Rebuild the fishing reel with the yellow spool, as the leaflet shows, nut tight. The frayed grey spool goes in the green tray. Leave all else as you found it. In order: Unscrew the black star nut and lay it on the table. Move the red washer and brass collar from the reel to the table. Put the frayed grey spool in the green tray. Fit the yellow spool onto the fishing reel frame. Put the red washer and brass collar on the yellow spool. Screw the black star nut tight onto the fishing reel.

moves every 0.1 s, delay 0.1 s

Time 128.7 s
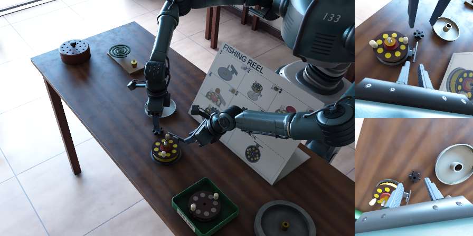C543 R484724481500600500510500600056e502642550 L510724464446577534553499585022e596651406

R500513500
R500506499
hold
hold
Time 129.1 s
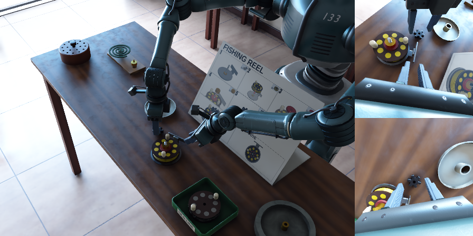C543 R484729481500600500510500599056e503646549 L510724464446577534553499585022e596651406

hold
R501504501500499500500 L498503501
R501509501500498500500 L495507503
R500512501 L492512505
R500511500 L490514506
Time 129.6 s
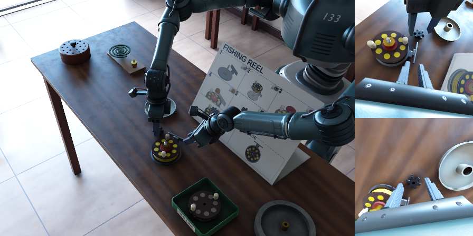C543 R485732482500600500509500600056e503647549 L508726465446577534553499585022e595652407

R500507500 L492512505
L494509504
hold
hold
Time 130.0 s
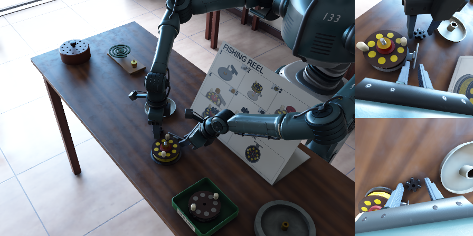C543 R485734482500600500509500600056e503648548 L505731467446577534553499585022e592655412

hold
hold
R500499500500500500460 L500500500499500500478
R500500500500500500460
R500500500500500500460 L500500500500500500500
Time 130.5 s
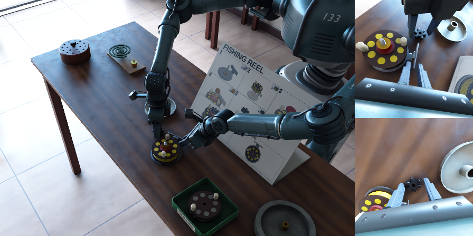C543 R485734482500600500509500600046e503648548 L505731467446577534553500585013e592655412

R500500500500500500460
R500500500500500500490
R500500500500500500490
R500499500500500500490
R500495500
R500488500
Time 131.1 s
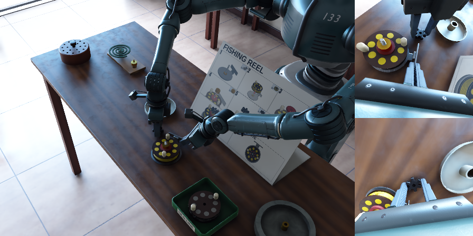C543 R485734482500600500509500600037e503648548 L505731467446577533553500585003e592655412

R500479499
R500471499
R501467496e498481502
R501469491
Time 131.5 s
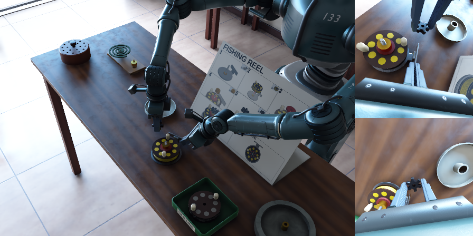C543 R485725482500600500509500600037e502644550 L505731467446577533553500585003e592655412

R503479479
R504489469
R505496463
R505500464
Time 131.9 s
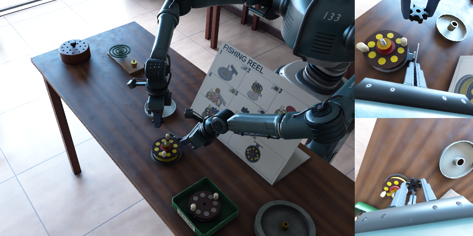C543 R486716473500600500509500600037e503640544 L505731467445577533553500585003e592655412

R504501473500500500500
R503500483
R501500493
hold
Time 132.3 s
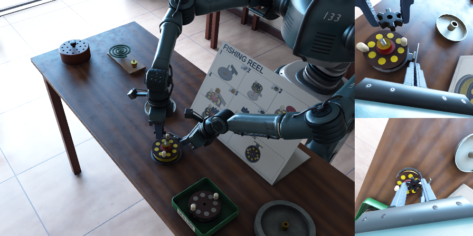C543 R487716461500600500509500600037e505641532 L505731467446577533553500585003e592655412

hold
hold
R505501495
R510501490
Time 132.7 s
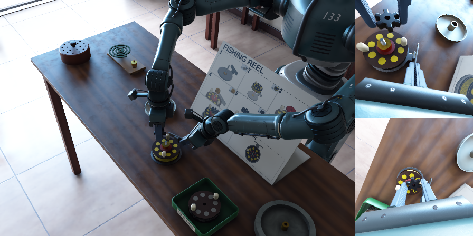C543 R487716461500600500509500600037e505641532 L505731467446577533553500585003e592655412

R512501487
R511502489
R506503493
R502504497
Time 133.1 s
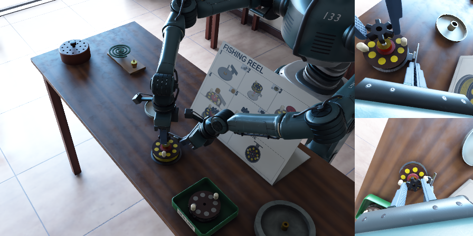C543 R492716456500600500509500600037e506642528 L505731467446577533553500585003e592655412

R500506500
R500507501
R500507500
R500507500500503500500
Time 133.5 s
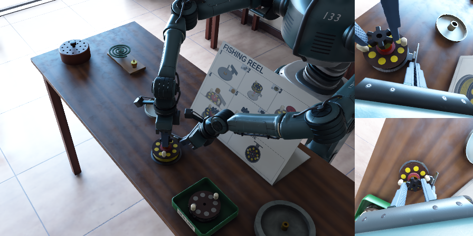C543 R492719456500600500509500600037e507643527 L505731467446577533553500585003e592655412

R500505500500518500500
R500501500500536500500
R500501500500548500500
R500501500500553499500
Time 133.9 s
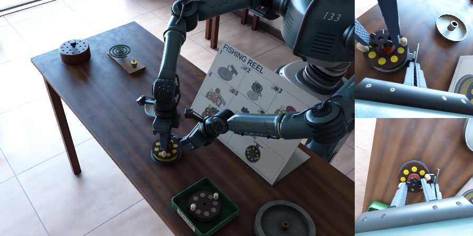C543 R492720456500600500535500594037e507644527 L505731467446577533553500585003e592655412

R500501500500555499500
R500501500500556500500e500497499
R500501500499556500500
R500501500499556499500
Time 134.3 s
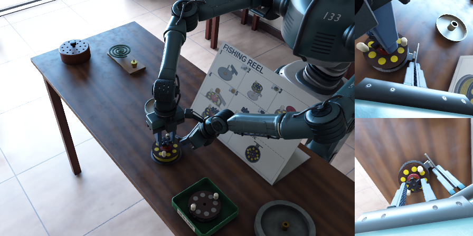C543 R492720456500600500592500540037e507644526 L505731467445577533553500585003e592655412

R500501500499556499500
R500501500499556500500
R500501500499556500500
R500501500499556499500
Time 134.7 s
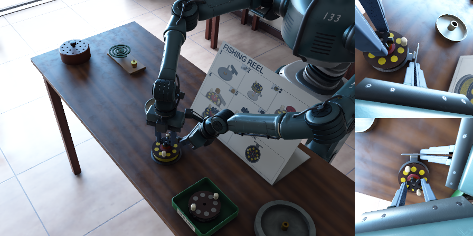C543 R492720456500600500591501459037e507643526 L505731467445577533553500585003e592655412

R500501500499556499500
R500501500499556500500
R500501500499556500500
R499501500499556500500e500496500
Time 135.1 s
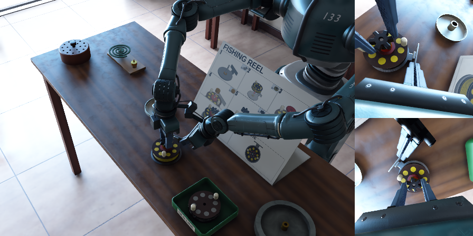C543 R492720456500600501531501405037e507644526 L505731467446577533553500585003e592655412

R499501500499556500500
R499501500499555500500
R500501500499555500500
R500501500499555500500
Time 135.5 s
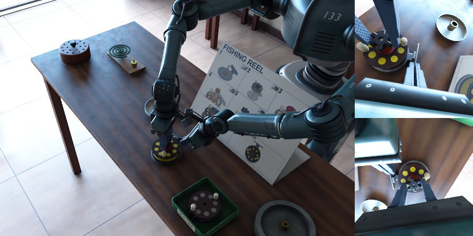C543 R492720456500600501451501413037e507643526 L505731467446577533553500585003e592655412

R500501500499552500500
R500501500499544500500
R500501500499526501500
R500501500499510501500
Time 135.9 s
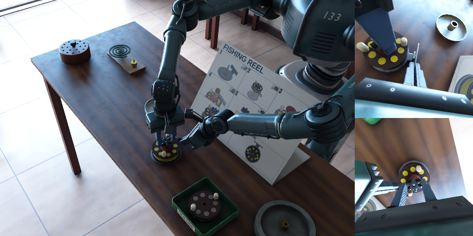C543 R492720456501600501405501469037e507643526 L505731467446577533553500585003e592655412

hold
hold
R500501500499499500513
hold
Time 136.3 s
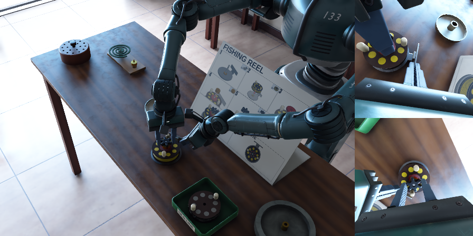C543 R492720456500600500402500478037e507643526 L505731467445577533553500585003e592655412

hold
hold
R499499500500497501500
R499499500500481501500
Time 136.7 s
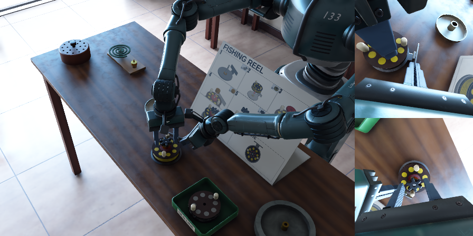C543 R492721456501600500403500477050e507643526 L505731467446577533553500585003e592655412

R500500500500464500500
R500500499500452500500
R500500499500447500500
R500500500500445500500
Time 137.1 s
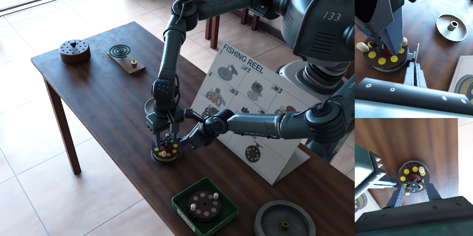C543 R492721456500600500423500436050e507643526 L505731467446577533553500585003e592655412

R500500500500444500500
R500500500500444501500
R501500500500444501500
R500500500500444500500
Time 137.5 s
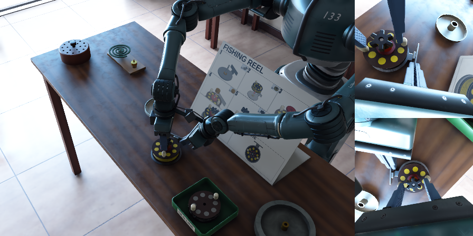C543 R492721456500600500495500400050e507644526 L505731467446577533553500585003e592655412

R500500500500444500500
R500500500500444500500
R500500500500444501500
R500500500500445501500
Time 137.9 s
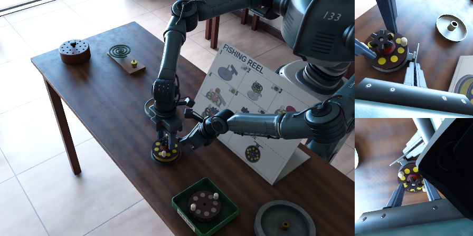C543 R492720456500600500570500429050e507644526 L505731467446577533553500585003e592655412

R500500500500445500500
R500500500500444500500
R500500500500444500500
R500500500500444500500
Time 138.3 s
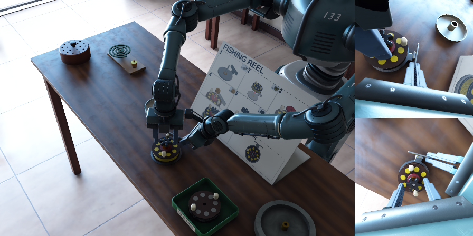C543 R492721456500600500600500504050e507644527 L505731467446577533553500585003e592655412

R500500500500444500500e500496500
R500500500500444501500
R500499500500444501500
R500500500501444500500
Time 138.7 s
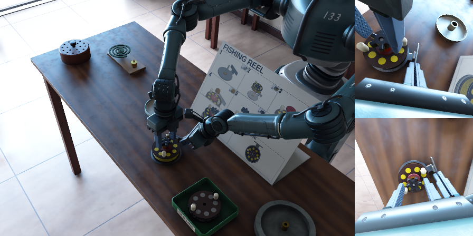C543 R492720456500600500565500576050e507643526 L505731467446577533553500585003e592655412

R500500500501444500500
R500500500500445500500
R500500500500445500500
R500500500500449500500
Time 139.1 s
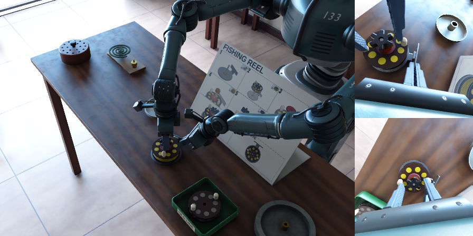C543 R492720456500600500498500600050e507644526 L505731467446577533553500585003e592655412

R500500500500456500500
R500500500500473500500
R500500500500490500500
hold
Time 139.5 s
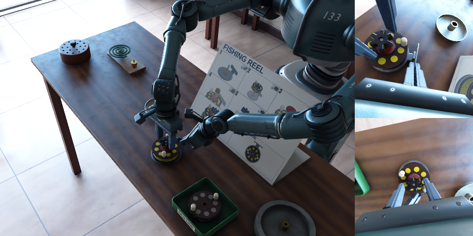C543 R492720456500600500433500574050e507644527 L505731467446577533553500585003e592655412

hold
R500500500500500500460
R500500500500500500460
R500500500500500500460
R500500500500501500460
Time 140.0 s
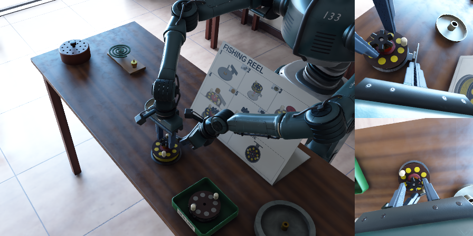C543 R492720456500600500431500573040e507644527 L505731467445577533553500585003e592655412

hold
R500500500500500500500
R500500500500503500500
R500500500500519500500
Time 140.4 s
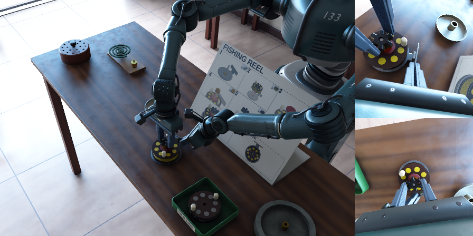C543 R492720456500600500432500573037e507644527 L505731467446577533553500585003e592655412

R500500500500537500500
R500500500500548500500
R500500500500553500500
R500500500500555500500
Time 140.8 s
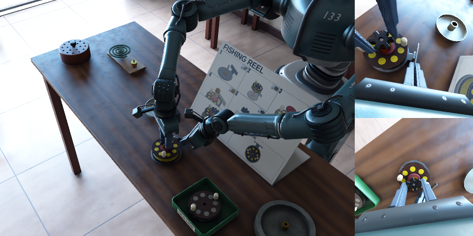C543 R492720456500600500472500596037e507644527 L505731467446577533553500585003e592655412

R500500500500556500500e500497500
R500500500500556500500
R500500500500556500500
R500500500499556500500
